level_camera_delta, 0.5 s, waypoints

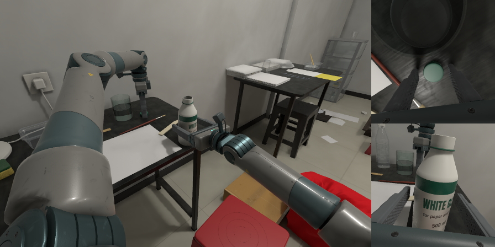R 4 360 619, -55 15 82, 83 0 56, 96. L -209 420 837, 0 100 0, -26 0 97, 62. Camera 438, 0 50 87, 100 0 0

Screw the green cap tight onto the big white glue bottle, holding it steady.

R498500504500500499452 L500503500500500500452
